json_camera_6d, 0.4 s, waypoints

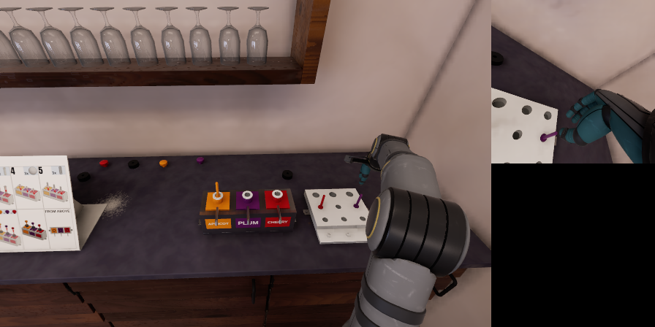R 378 49 731, 0 78 63, 46 -56 69, 20, tips 13 23 104, 18 56 106, 3 56 105. Base. Camera 662, 0 -78 -63
{"arm": {"position": [0.378, 0.049, 0.731], "rotation": [-0.889, -0.287, 0.357, 0.458, -0.559, 0.691], "gripper": 0.020, "thumb": [0.013, 0.023, 0.104], "index": [0.018, 0.056, 0.106], "middle": [0.003, 0.056, 0.105]}, "base": [0.000, 0.000, 0.000]}

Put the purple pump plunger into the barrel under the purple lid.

{"arm": {"position": [0.397, 0.099, 0.773], "rotation": [-0.885, -0.291, 0.363, 0.465, -0.558, 0.688], "gripper": 0.020, "thumb": [0.013, 0.022, 0.104], "index": [0.018, 0.056, 0.106], "middle": [0.003, 0.056, 0.105]}, "base": [0.000, 0.000, 0.000]}
